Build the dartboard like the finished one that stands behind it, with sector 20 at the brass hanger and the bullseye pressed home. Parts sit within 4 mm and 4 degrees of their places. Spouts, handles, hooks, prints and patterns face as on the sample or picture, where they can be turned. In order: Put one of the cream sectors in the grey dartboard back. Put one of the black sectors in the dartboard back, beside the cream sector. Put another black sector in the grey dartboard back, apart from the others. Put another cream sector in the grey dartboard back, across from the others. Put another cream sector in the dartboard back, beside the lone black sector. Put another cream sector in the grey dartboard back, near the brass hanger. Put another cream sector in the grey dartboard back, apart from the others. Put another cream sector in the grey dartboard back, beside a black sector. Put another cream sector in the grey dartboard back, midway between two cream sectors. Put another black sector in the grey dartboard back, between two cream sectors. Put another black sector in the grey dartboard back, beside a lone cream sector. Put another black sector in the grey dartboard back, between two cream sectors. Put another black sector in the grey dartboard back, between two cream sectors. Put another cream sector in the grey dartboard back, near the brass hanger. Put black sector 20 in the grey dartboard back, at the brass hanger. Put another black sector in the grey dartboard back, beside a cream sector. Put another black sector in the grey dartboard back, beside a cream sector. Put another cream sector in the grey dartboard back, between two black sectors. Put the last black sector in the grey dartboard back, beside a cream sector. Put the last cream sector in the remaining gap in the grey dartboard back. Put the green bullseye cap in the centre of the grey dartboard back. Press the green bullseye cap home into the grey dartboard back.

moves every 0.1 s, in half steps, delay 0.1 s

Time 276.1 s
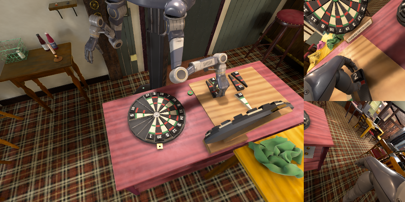C554 R399674475500600500449500414096t515488623i521606624m504606625r487607622l472604602e423686541 L611710413500600500472500596037t515479624i524428625m507427626r490460566l478461559e538662411

L500500502
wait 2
Lt500495500i500505500m500506500
hold
Li500505500m500506500
Lt500496500i500505500m500500499
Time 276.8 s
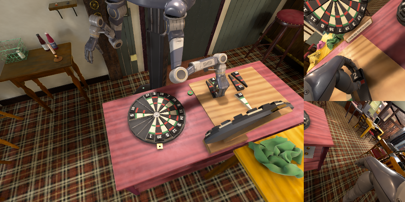C554 R399674475500600500449500414096t515488623i521606624m504606625r487607622l472604602e423686541 L611710413500600500472500596030t515476624i524431625m507431626r490460566l478461559e538662411

Lt500496500i500505500
Lt500496500i500505500
Lt500495500i500499500
Lt500495499i499503499m499502500
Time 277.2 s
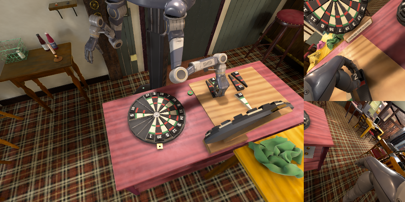C554 R399674475500600500449500414096t515488623i521606624m504606625r487607622l472604602e423686541 L611710413500600500472500596025t515473625i524435626m507431625r490460566l478461559e538662411

Lt501487496i499508497m499507498r500500497l501500498
Lt502480493i498513496m499510497
L500496502t502479493i498514496m500509497r500500497l501500497
L500490502i498514496m500509497r500500497
L500482502r500500497l500500498
